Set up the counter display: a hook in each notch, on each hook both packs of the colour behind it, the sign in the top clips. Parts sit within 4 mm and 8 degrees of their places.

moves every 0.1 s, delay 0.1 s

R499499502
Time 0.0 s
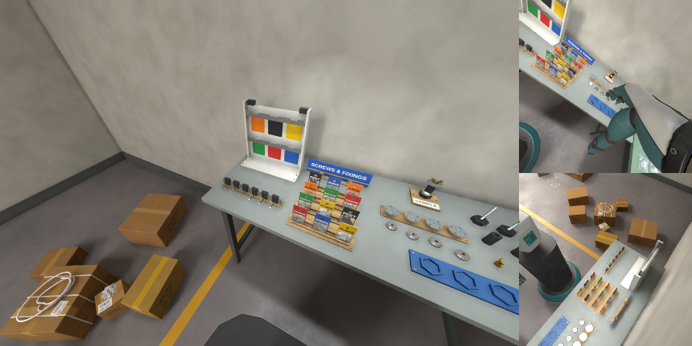C540 R584547263500600500544500590096t515488623i521606624m504606625r487607622l472604602e590511165

R499496501
R498490501e503496499
R498483501e502486498
R498476501e501478498
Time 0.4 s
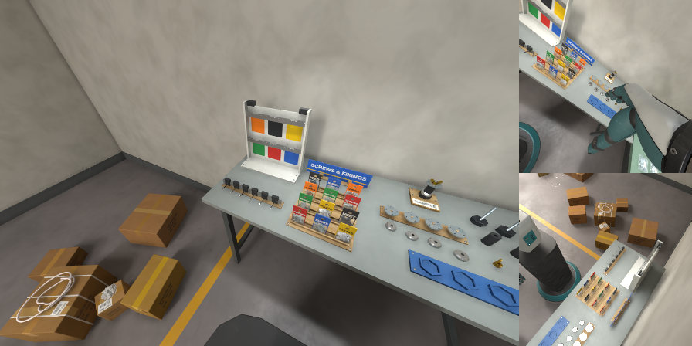C540 R584547264500600500543500590096t515488623i521606624m504606625r487607622l472604602e590510165

R498472501e498475498
R499473501e500477498
R499477502e503480499
R499479502e504481499
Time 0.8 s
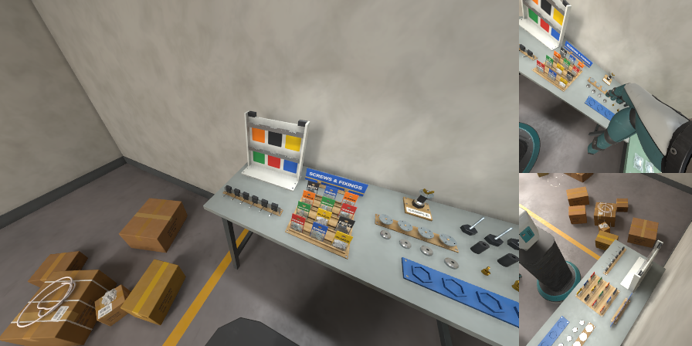C538 R585546266500600500544500590096t515488623i521606624m504606625r487607622l472604602e589509167

R499479503e504481500
R499477503e503480500
R499477503e503479500
R499479502e504481500
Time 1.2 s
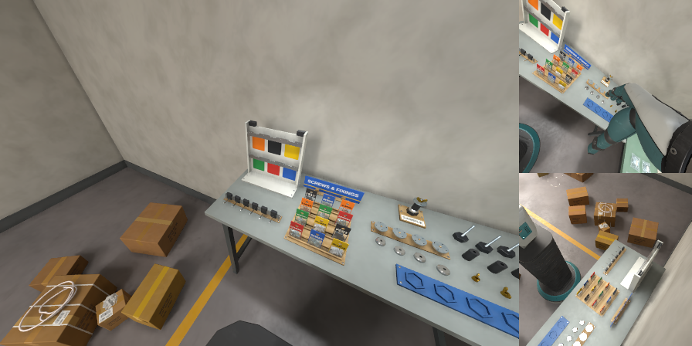C538 R586546268500600500543500590096t515488623i521606624m504606625r487607622l472604602e589509169

R499480502e505483500
R499480502e506484500
R499484502e509486501
R499491503e509493501
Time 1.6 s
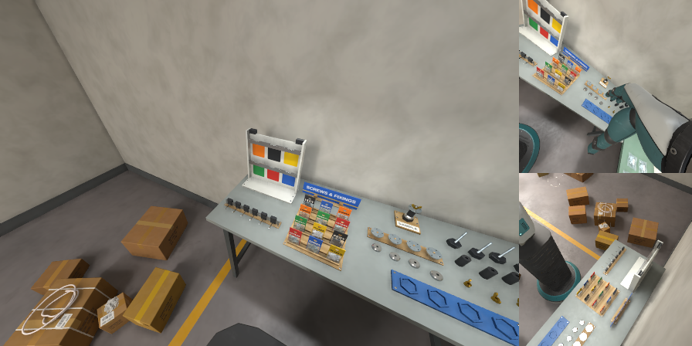C537 R587548269500600500544500590096t515488623i521606624m504606625r487607622l472604602e590508170

hold
hold
hold
hold
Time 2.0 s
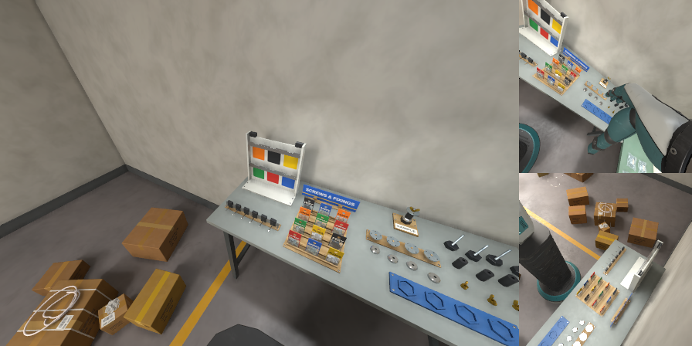C537 R587549269500600500543500590096t515488623i521606624m504606625r487607622l472604602e591508170

hold
hold
B502505502
B505513506
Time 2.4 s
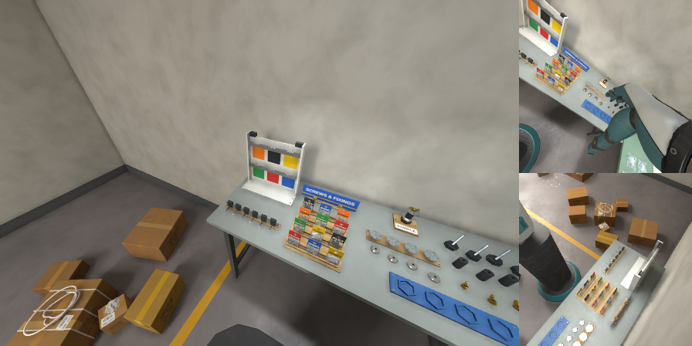C537 R587549269500600500544500590096t515488623i521606624m504606625r487607622l472604602e591508170

B508522510
B511530514
B514539517
B517546521
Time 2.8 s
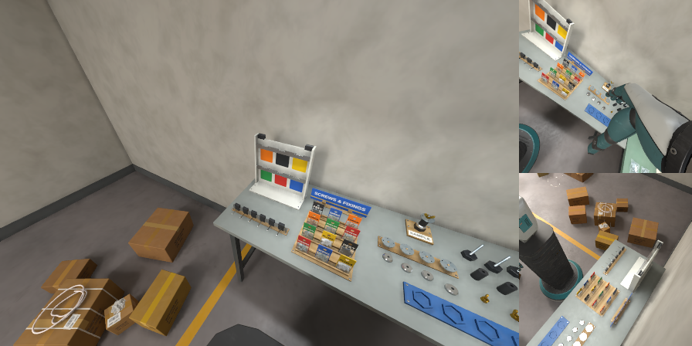C537 R586549270500600500544500590096t515488623i521606624m504606625r487607622l472604602e589506170

B519552524
B521557526
B522561527
B523564529
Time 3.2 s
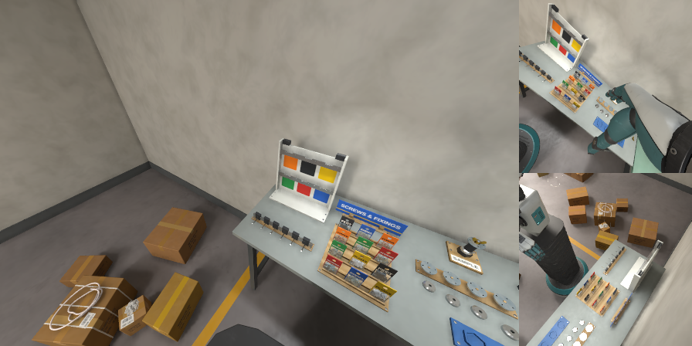C537 R586549270500600500544500590096t515488623i521606624m504606625r487607622l472604602e591507167

B523565530
B524567531
B523566530
R499498501 B522564529
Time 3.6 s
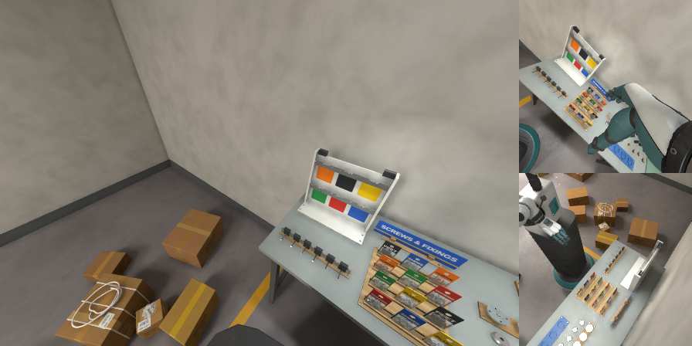C537 R586549269500600500544500590096t515488623i521606624m504606625r487607622l472604602e591508170

B522561528
B521556525
B519552523
B516546521
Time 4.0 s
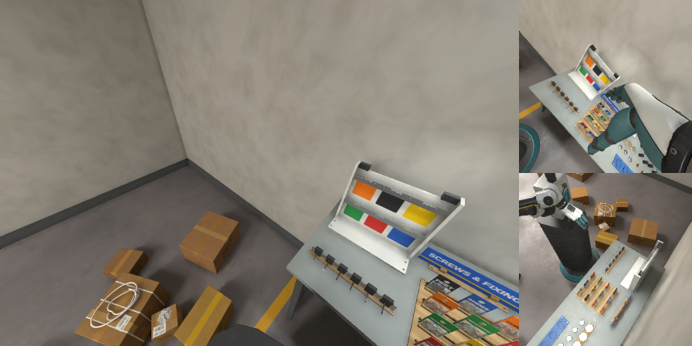C537 R587549269500600500544500590096t515488623i521606624m504606625r487607622l472604602e592509169

B514538518
B511531514
B508522510
B505513506
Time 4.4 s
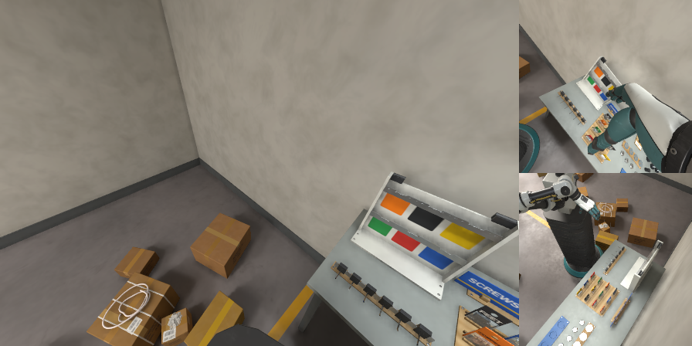C537 R587549269500600500544500590096t515488623i521606624m504606625r487607622l472604602e593510169

hold
hold
hold
hold
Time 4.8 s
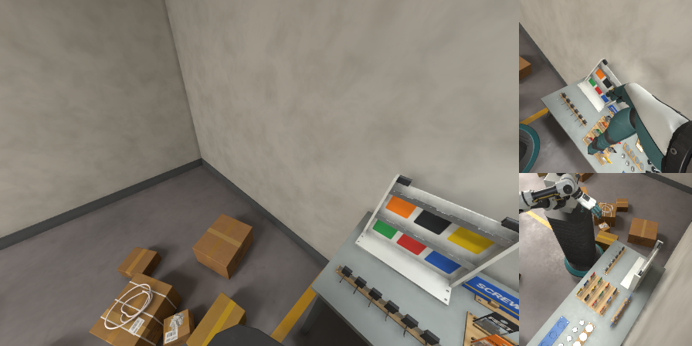C537 R587549269500600500544500590096t515488623i521606624m504606625r487607622l472604602e592510170

hold
hold
hold
hold
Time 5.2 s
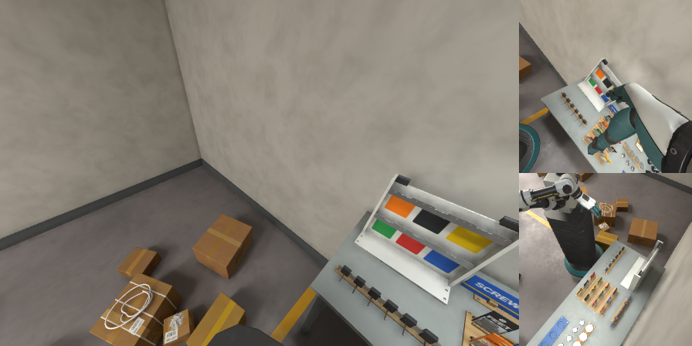C537 R586549269500600500544500590096t515488623i521606624m504606625r487607622l472604602e591508170

hold
hold
hold
Rm500498500
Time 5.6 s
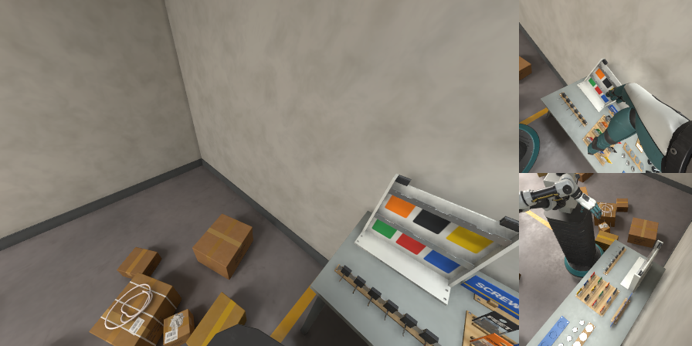C537 R587549269500600500544500590096t515488623i521606624m504606625r487607622l472604602e591509170

Ri498500500m500481499r500489501l500498501
Ri496500500m500456485r500458494l502476507
Ri495500500m502445462r502437467l506446496
Rm502459456r503449447l507439468
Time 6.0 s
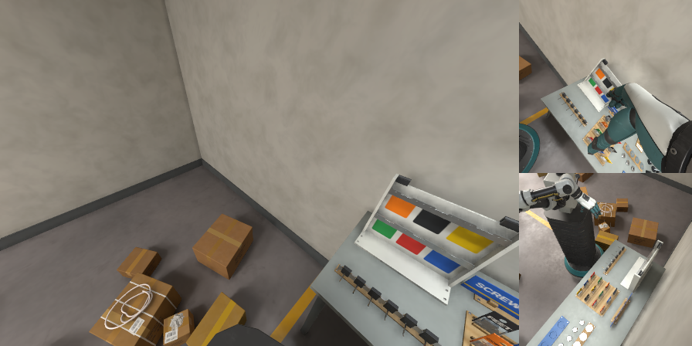C537 R587549269500600500544500590080t515488623i517606624m504561609r488563614l474577609e591508170

Ri498500500m502482469r502476456l505461455
Rr501496479l501489465
Rm500499494l500501484
Rt500501500i500499500m500500495r500501495
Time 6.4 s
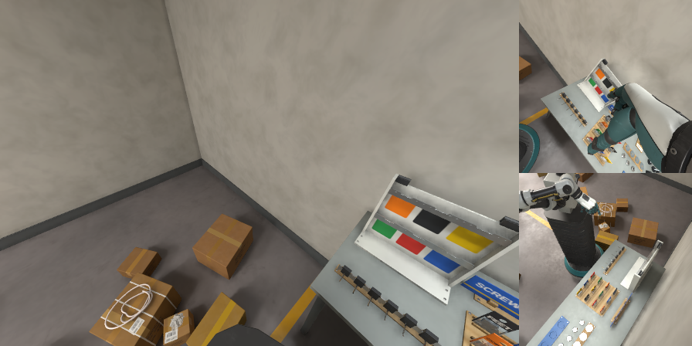C537 R587549269500600500544500590072t515488623i516605624m506544578r490539570l478539563e591508170

R501502502500501502500t500512501i500489501r500501496l501500497
R505507503500503506500t500514501i500488501
R511514504500506511500t500515501i500485501
R517521507500510516500t500513500i500486500l500500499
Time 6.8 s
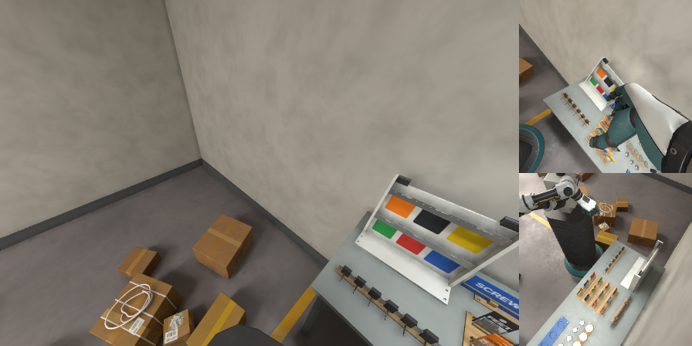C537 R589552270492600501547503588051t515502624i516592625m506544574r490540566l479539560e600517172

R518525510499512517500t500513500i500487500
R515523512499513516500t500513500i500488500
R510520512498513514500t500512500i500489500
R509518512498512513500i500495500
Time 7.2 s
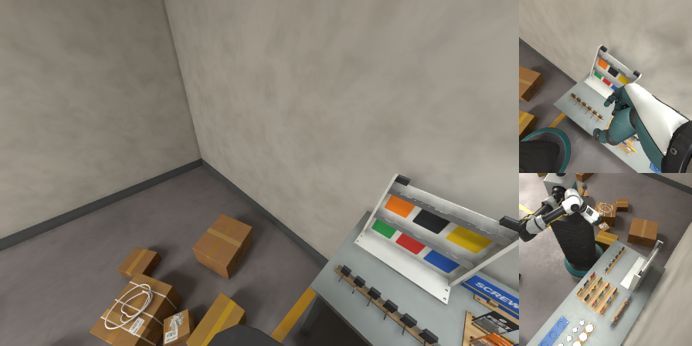C537 R594562273468595504560517578028t515517624i516576625m506544574r490540566l479539560e613539181

R510522514497515516500t500502500i500496500e521560533
R512528519496520520500t500502500i499498500
R513532521493524522500t500504499i500493499r500500499e508547524
R512532520492524522500t500501500i500499500r500501500e505549528
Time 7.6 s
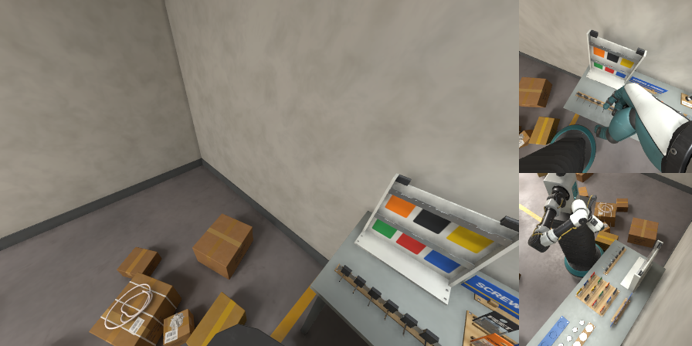C537 R598571278449585509570535563022t515521624i515572625m506544574r490540566l479539560e620556189

R509531519491524521500r500501500
R507531518490524520500r500500501
R506530515489525520500
R506531513489525519500
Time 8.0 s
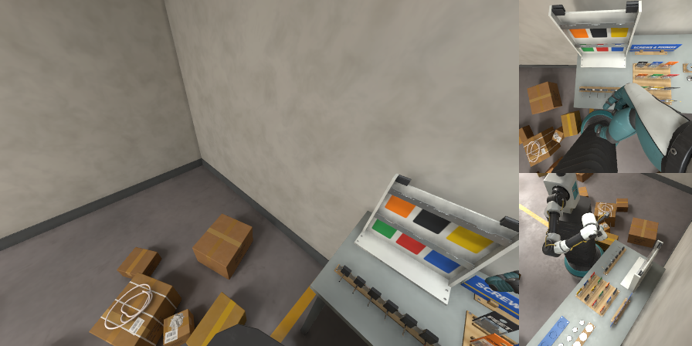C537 R602586287428566522569567527021t515521624i516571625m506544574r490540566l479539560e619580203

R506531510489525518500
R506531509489526518500
R506530507489526518500
R506530506489526518500
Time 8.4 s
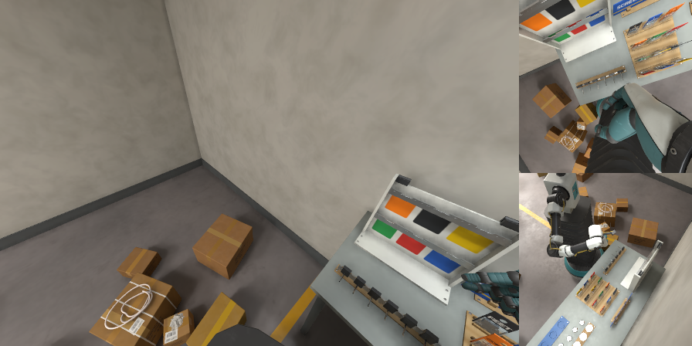C537 R604597291424552538555583496021t515521624i516571625m506544574r490540567l479539560e617587205

R505529505489526517500
R505529504490527516500
R505528503490527516500
R506527501491527516500
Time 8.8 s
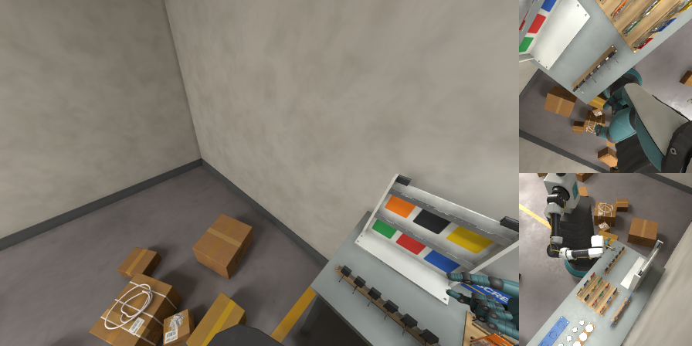C537 R608611293432540561522591464021t515521624i516571625m506544574r490540567l479539560e614593201

R505527501491528516500
R505526500492529516500
R504525500493529516500
R504524500493529515500
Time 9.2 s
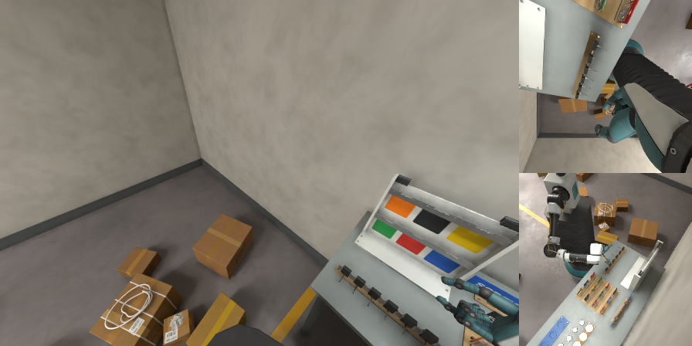C537 R611621294450535579488588453021t515521624i516571625m506544574r490540567l479539560e612594197

R503523500494529515500
R502521499494528516500
R501521498494528516500
R501521498495528516500
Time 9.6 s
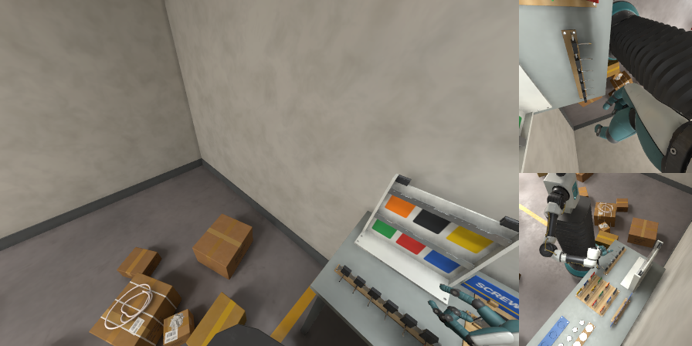C537 R614632294481535592446574460021t515521624i516571625m506544574r490540567l479539560e609594188

R501522497495529517500
R501521496495529517500
R500521495495529517500
R500520494495528517500
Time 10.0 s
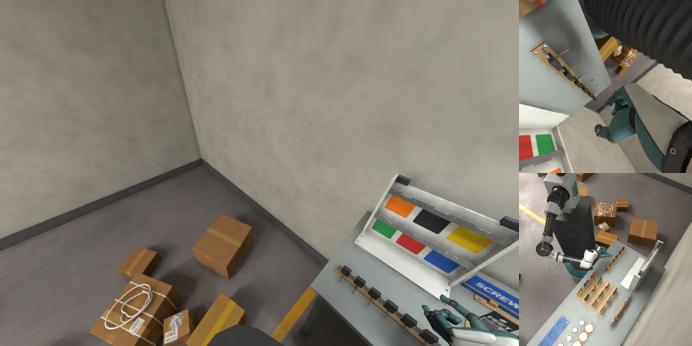C537 R615641293510541591418556484021t515521624i516571625m506544574r490540567l479539560e606594182

R500520493496528517500
R500520491496528517500
R500520490496528517500
R501520490496528517500
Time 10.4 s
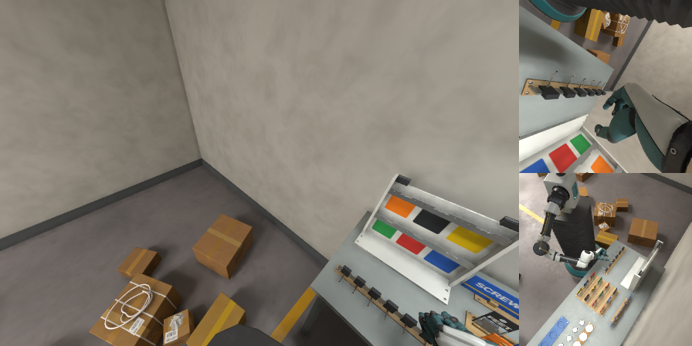C537 R617651288533551579407534517021t515521624i516571625m506544574r490540567l479539560e603594177

R501520489497528518500
R502520489498528518500
R502519489498527516500
R503518491498524514500
